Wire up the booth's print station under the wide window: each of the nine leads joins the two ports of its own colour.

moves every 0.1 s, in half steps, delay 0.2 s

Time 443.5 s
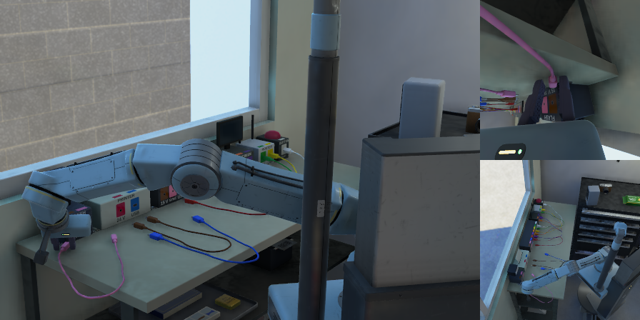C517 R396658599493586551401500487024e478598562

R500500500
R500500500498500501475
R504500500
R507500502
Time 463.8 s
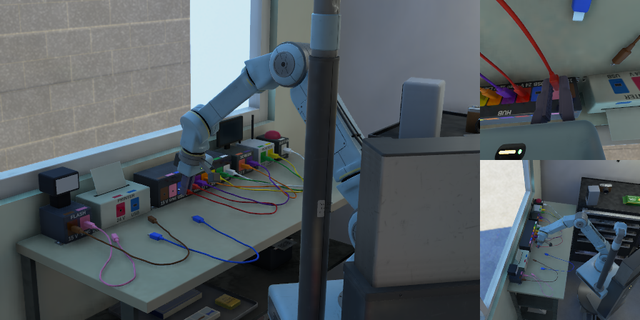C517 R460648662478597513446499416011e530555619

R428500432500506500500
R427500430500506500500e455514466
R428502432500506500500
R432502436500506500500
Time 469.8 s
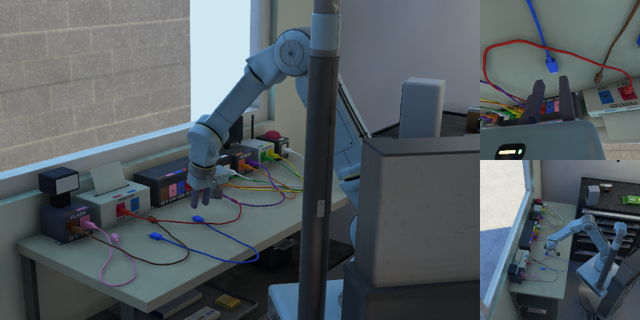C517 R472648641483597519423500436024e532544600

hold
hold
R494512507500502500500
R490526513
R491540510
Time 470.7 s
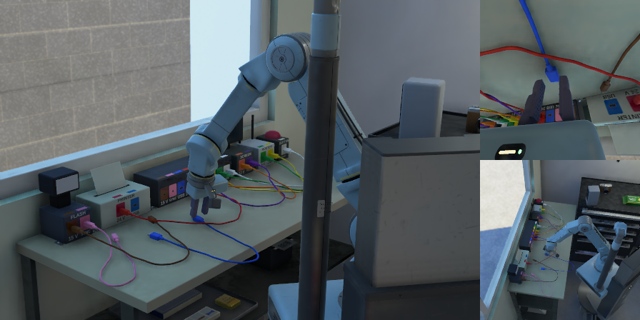C517 R470656643484597520423500437024e526548603

R500502500
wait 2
R503500501500500500476
R503500503
hold
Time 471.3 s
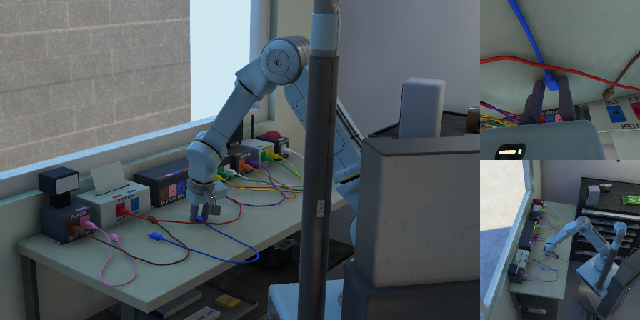C517 R470659643484597520423500437024e525550604

hold
hold
R501486497
R503472497500498500500
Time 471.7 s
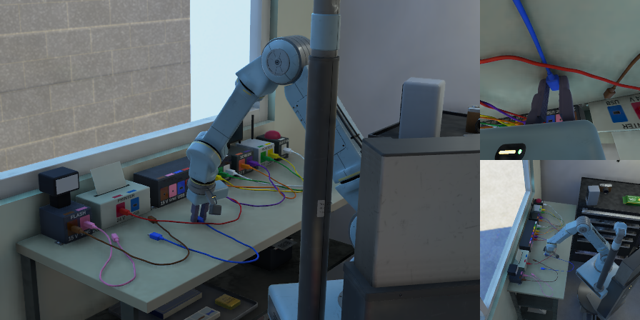C517 R471659643484597520423500437017e525550604

R504456500500496500500
R502450510500494500500
R495460536500490500500
R488480567500488500500
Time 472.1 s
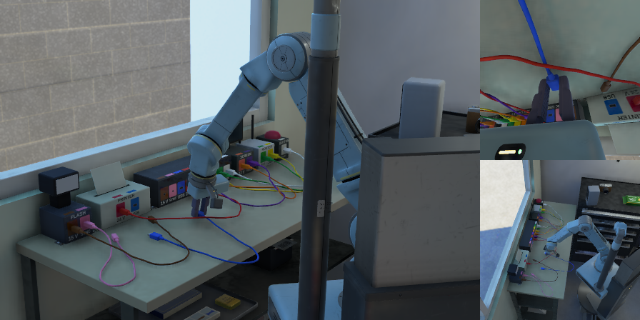C517 R471654643483597519423500436016e529547603

R483494588500488500500
R481498595500488500500
R480500596500488500500
R481502589501488502500
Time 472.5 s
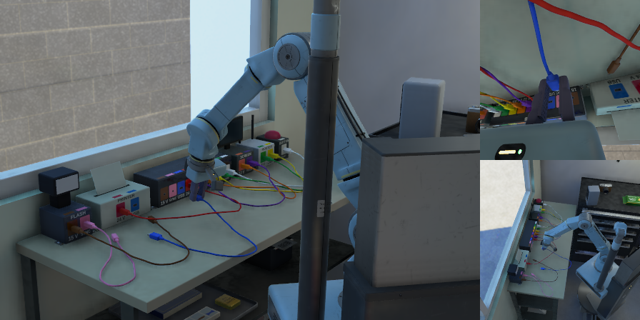C517 R469648656482597518429500430016e531549610

R484508569501490502500
R488516546500492500500
R494518522500494500500
R497516508
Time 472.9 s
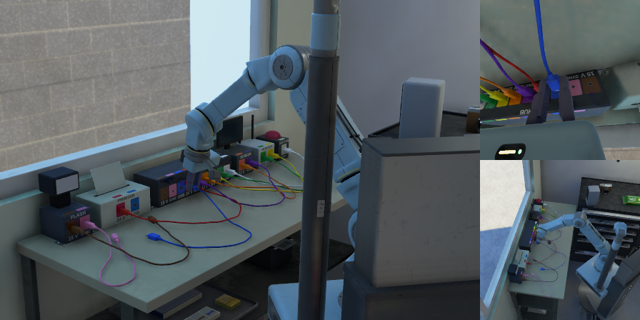C517 R465648674480597516436499424016e530557623

R496508501
R494504502
hold
hold
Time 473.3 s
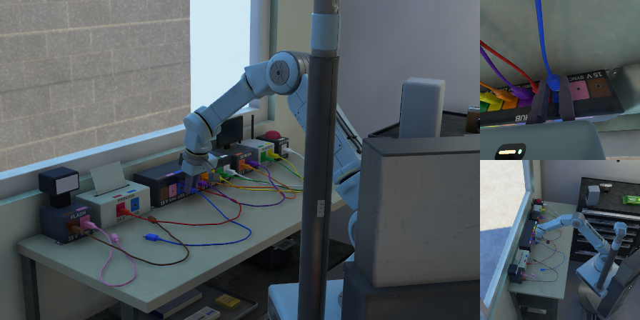C517 R464652677480597516438499422016e529561626

hold
hold
hold
hold
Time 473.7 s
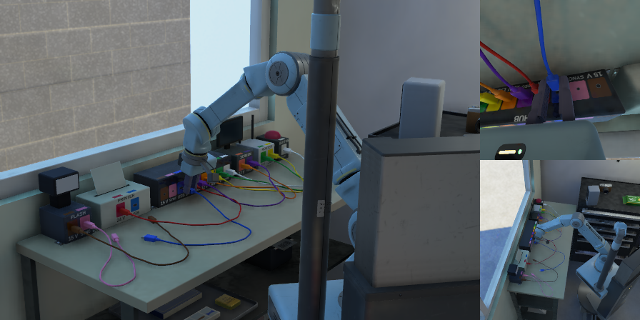C517 R463652678480597516438499422016e528561626

hold
hold
hold
R498500501
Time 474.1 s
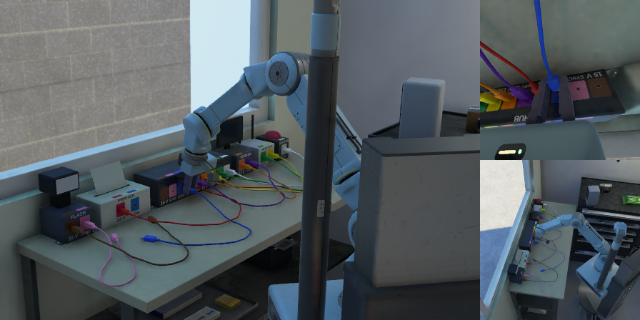C517 R463652678480597516438499422016e528561626

R495500504502500499500
R493500505
R493500505
R494500507
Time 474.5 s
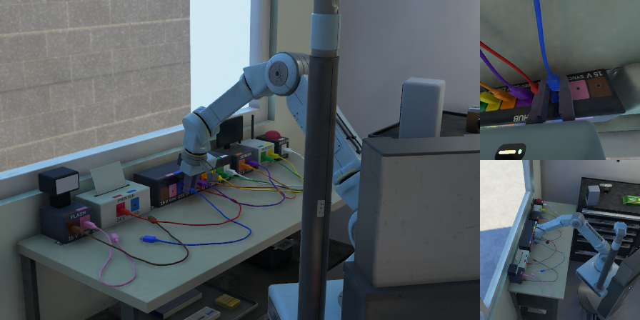C517 R463652678480597516438500422016e528561626

R492500507
R492500507
R490500508
R487500510
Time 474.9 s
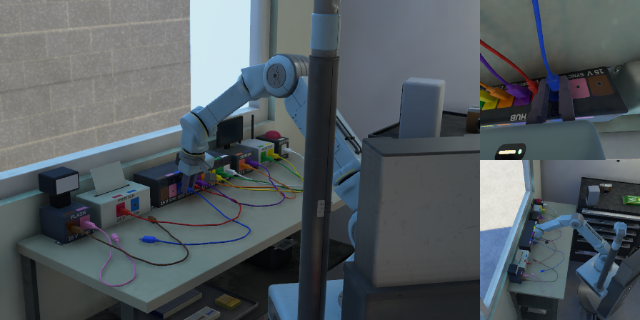C517 R462652679480597516438500422016e527562627

R485500512
R484500513
R480500514
R481500516
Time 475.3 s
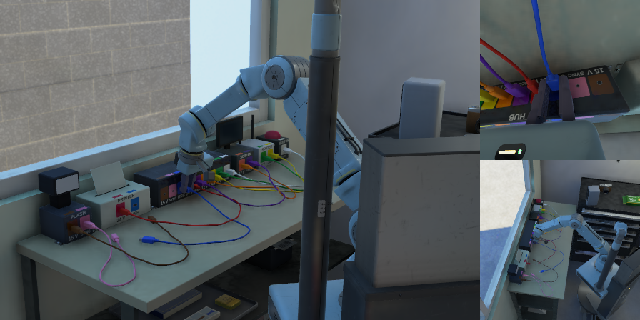C517 R461652679481597515437500422016e526563627

R482500514
hold
hold
R493500505
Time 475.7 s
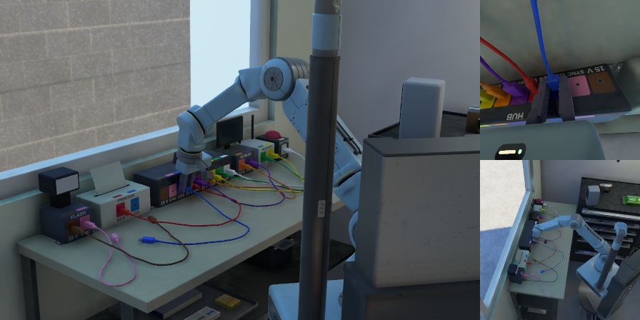C517 R460652680482597515437500422016e525564628

R500500500
R501500497
hold
hold
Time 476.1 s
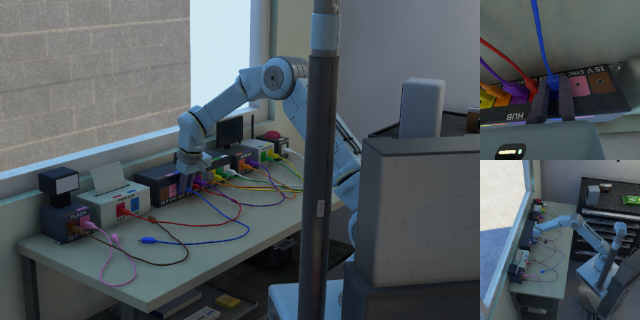C517 R460652680480597516437500422016e526563627

R499500498500500500510
R497500499500500500505
hold
hold
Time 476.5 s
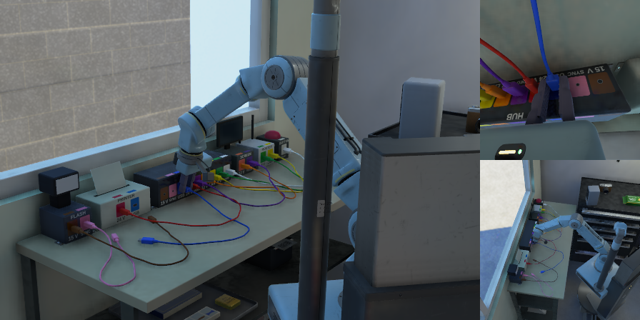C517 R460652680480597517438500422020e526563627

hold
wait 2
R502482499
R503464497
R500468489500502500500
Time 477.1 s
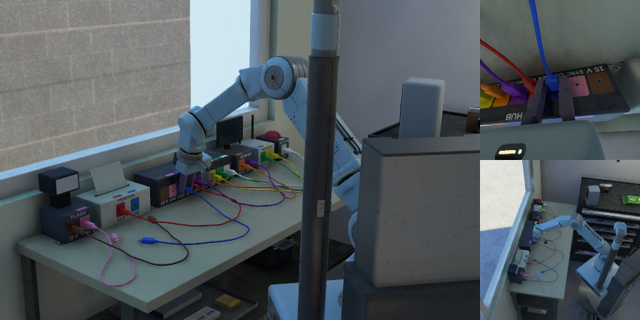C517 R460652680480597517438500422021e526563627

R494484479500504500500
R482494455500508500500
R471496432500514500500
R463500418500516500500
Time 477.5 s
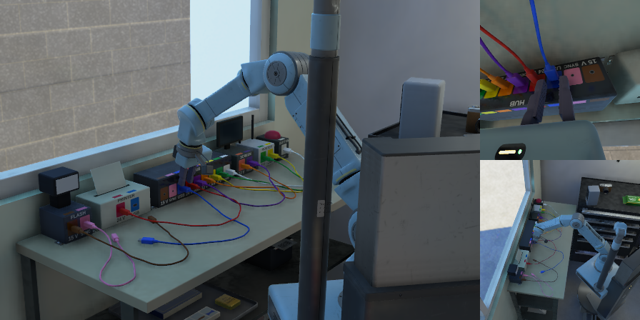C517 R460646677480597517436500423021e527560624

R461502412500518500500
R459502411500518500500
R459504413500516500500
R464510420499514498500
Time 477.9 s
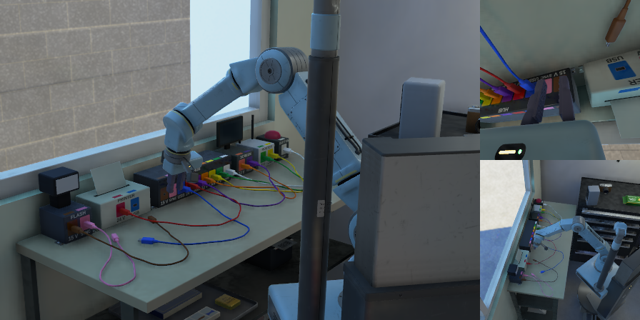C517 R452646660482596519428500431021e521556613

R470510434500512500500
R480510454498508501500
R487508473498504501500
R494506490
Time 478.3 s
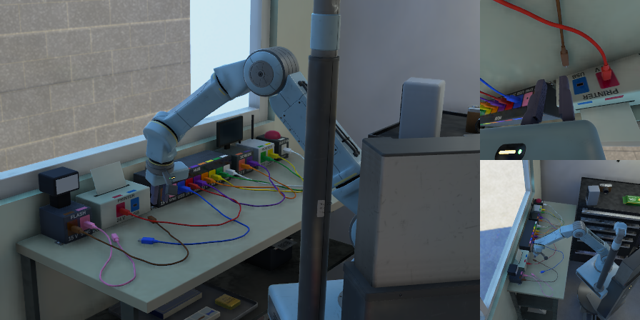C517 R445647645484597521421500439021e515556602

hold
hold
hold
hold
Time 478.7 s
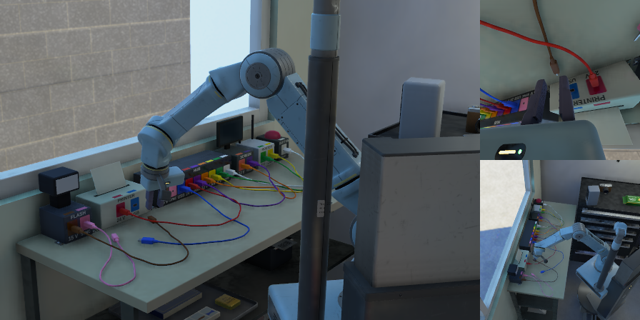C517 R443649639484597521419500441021e513556600

R497512508500502500500
R492526514
R492540512
R496542506
R499536503
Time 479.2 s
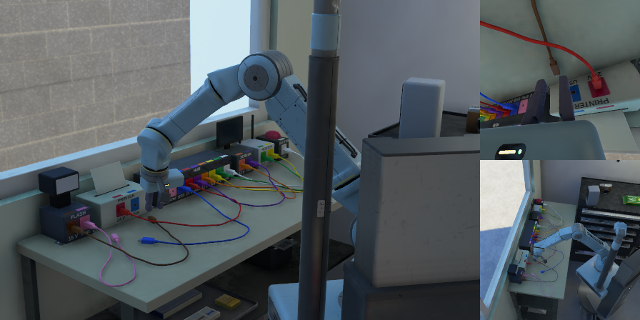C517 R442652641485597521419500442021e511558601

R500522500
R500510500
hold
R500500500
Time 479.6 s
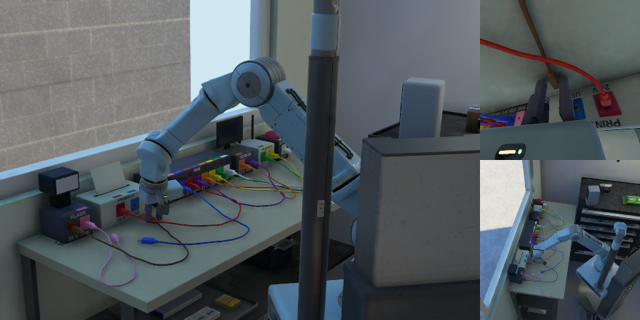C517 R442659642485597521419500442021e508561603

hold
R500500500500502500479
hold
R503500501
hold
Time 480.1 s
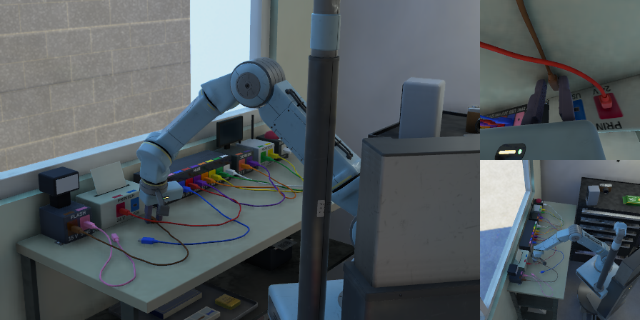C517 R442659642485597521418500442020e508562603

hold
hold
R501488497500498500500
R503476497500496500500
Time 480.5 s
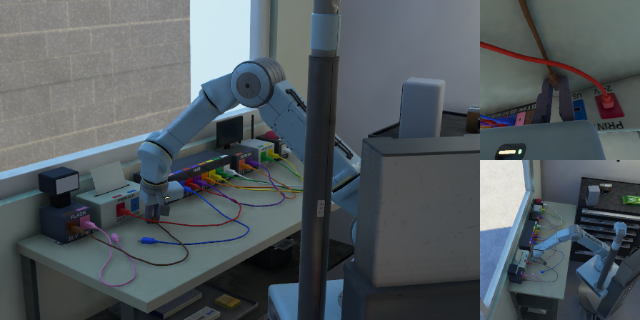C517 R442659642485597521418500442011e508561603

R509462501500494500500
R514456509500490500500
R526464533500486500500
R534482560500482500500
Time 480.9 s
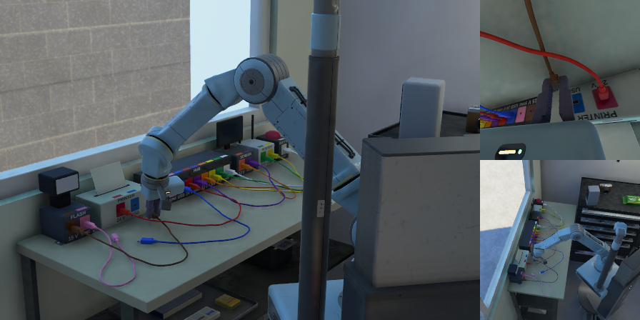C517 R443654642484597520420500440011e511559602

R541494576500480500500
R541498576500478500500
R532504565500480500500
R520510550500486500500
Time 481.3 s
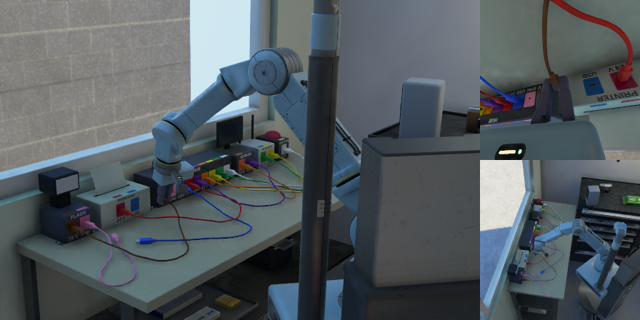C517 R450649653482597518428500430011e519556610

R506514528500490500500
R498514511
R495508504
R494502502
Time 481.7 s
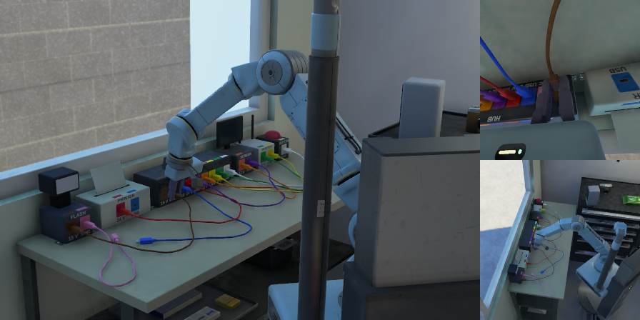C517 R454651664480597516437500422011e523559619

hold
hold
hold
hold
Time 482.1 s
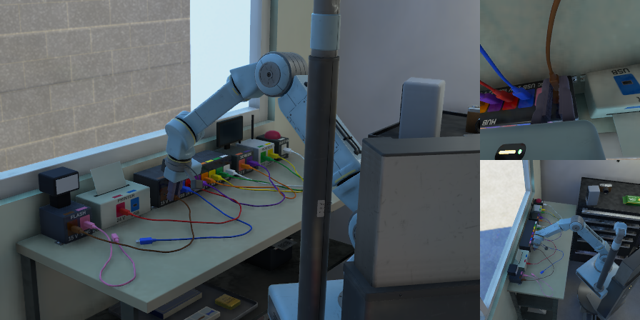C517 R453652665480597516437500422011e522560620

hold
R499498503500498500500
R495498504
R493500505
R491502506
R492502507
R492500507
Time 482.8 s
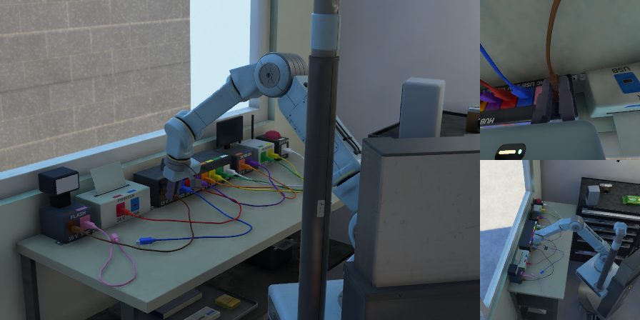C517 R452652665480597516438500422011e522561620

R491498506
R490498508
R490500508
R487500511
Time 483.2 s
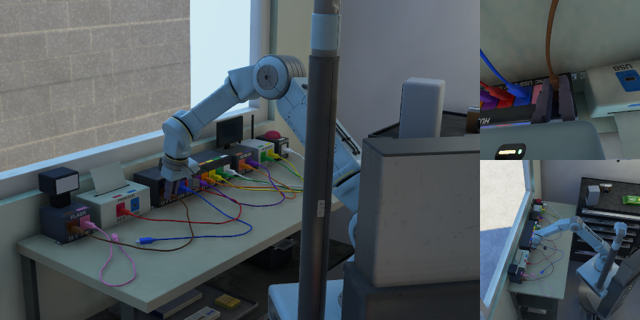C517 R451652666480597515438500422011e521562621

R485500512
R485498512
R487498511
hold
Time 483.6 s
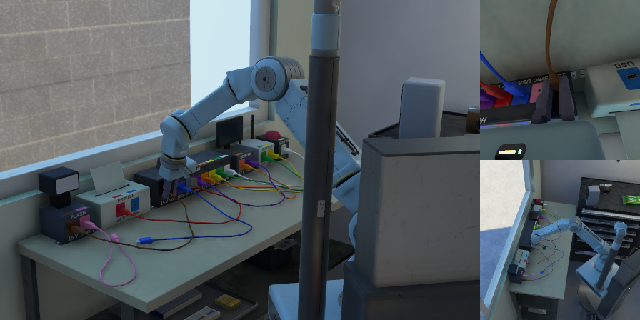C517 R450652667481597515438500422011e520563621

hold
R494500507
R500500500
R502500499
hold
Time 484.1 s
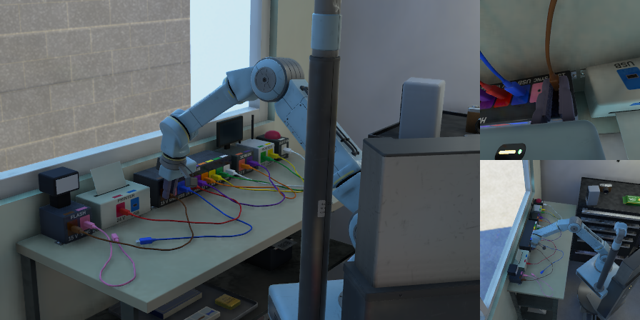C517 R450652667481597515438500422011e520563621

hold
R499500498500500500510
R499500498500500500505
hold
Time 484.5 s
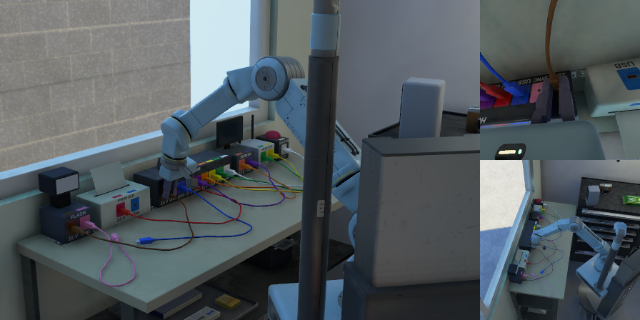C517 R450652667479597516438500421011e520563621

hold
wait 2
R502480499
R503464497
R503468490500496500500
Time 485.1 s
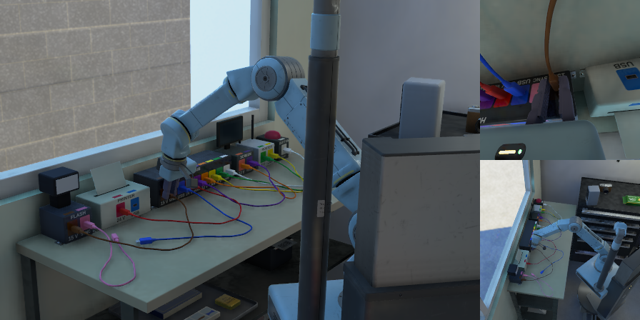C517 R450652667479597516438500421016e520563621

R502484482500492500508
R501492463500482500500
R498494445500472500500
R495498433500466500500
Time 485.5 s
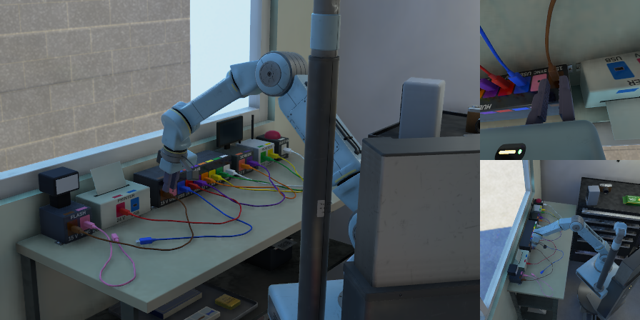C517 R451646665479597515440500420016e523559619

R494502429500464500500
R495502427500462500500
R496502429500462500500
R495500427500464500500
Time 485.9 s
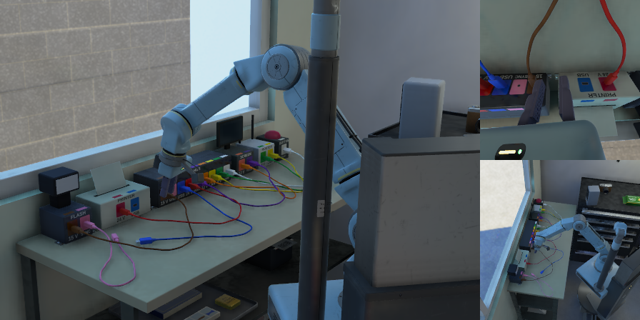C517 R450646651476597510461500408024e526555616

R495502427500464500500
R495502427499462498500
R496500429499462498500
R496500429498464501500
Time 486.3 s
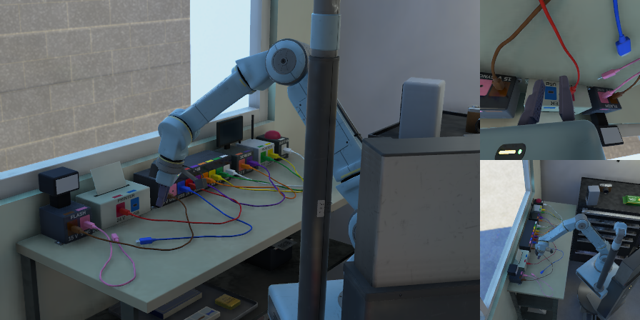C517 R449646637474596504485500401024e527553613

R496504429498464501500
R495508431500468500500
R494510436500472500500
R497510454500480500500
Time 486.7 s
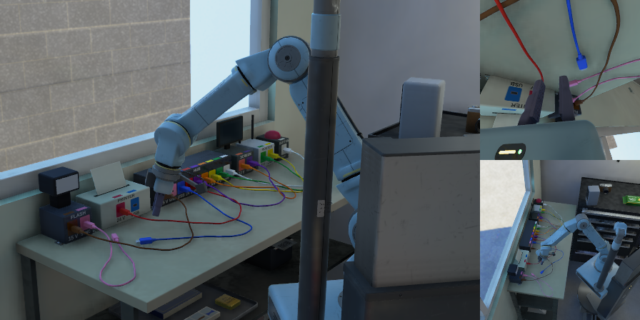C517 R448646620474597496517500401024e528551612

R499510470500488500500
R499504486
R500500496
hold
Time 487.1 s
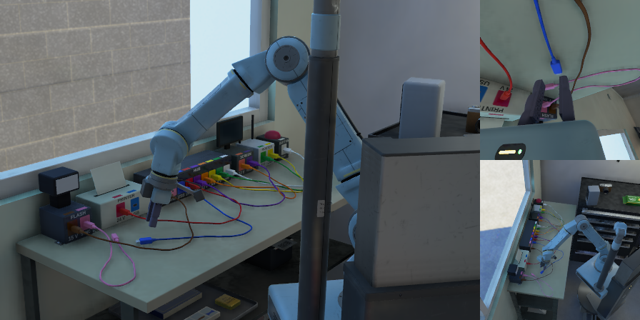C517 R447649609476597492533501405024e526552610

hold
hold
R491512499
R485526495
R488540496
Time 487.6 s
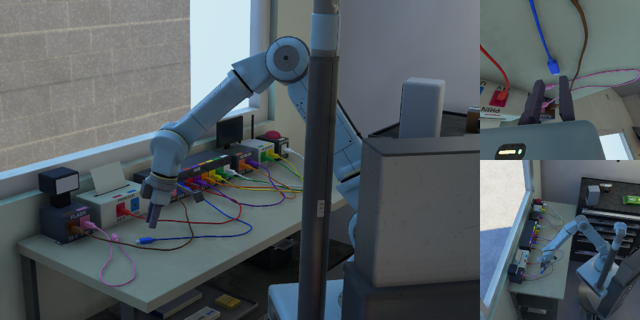C517 R448649608475597492533500406024e526552610

R495542498498500501500
R497534499
R500522500
R500510500
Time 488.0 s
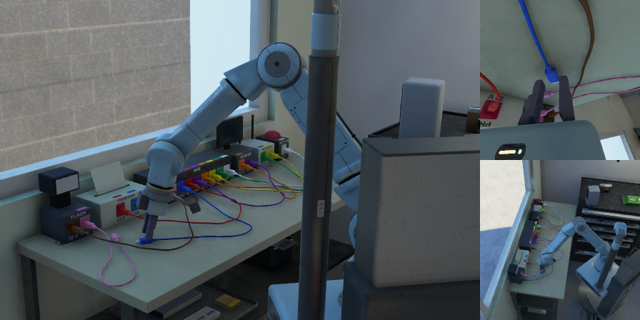C517 R445656608475597491533500405024e521556611

hold
hold
R498500501500502500476
R499500503
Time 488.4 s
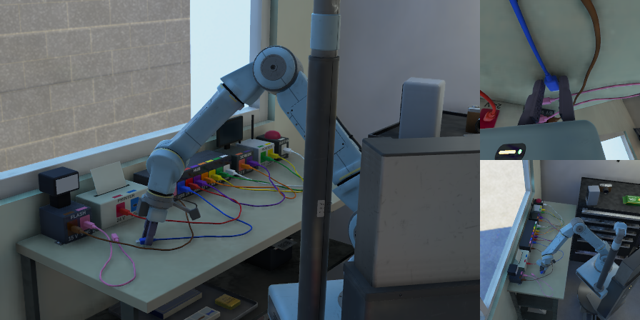C517 R445659608475596491533500405024e520557612

hold
hold
hold
hold
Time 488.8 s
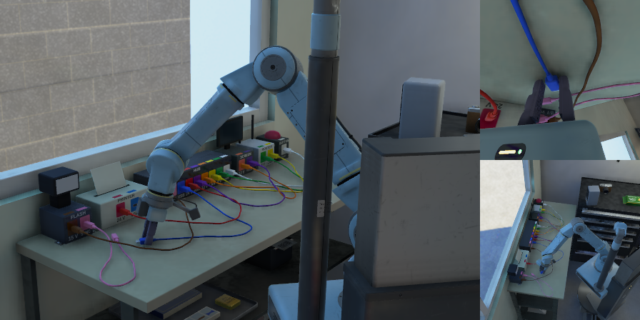C517 R445659608475596491532500405024e520557612

hold
hold
hold
hold
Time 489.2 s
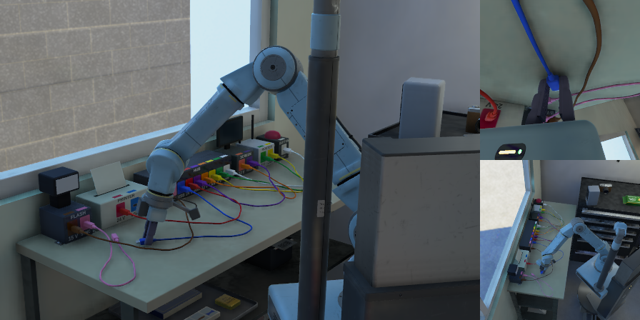C517 R445659608475596491532500405016e520557612

R503484501500504500500
R506466504500512500500
R508452510500520500500
R505450517500528500500
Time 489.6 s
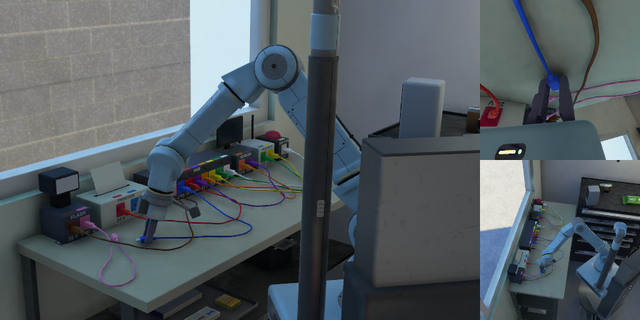C517 R445657608475596492529500404016e520556612

R497464531500534500500
R490484545500536500500
R486498553500536500500
R487500555500538500500
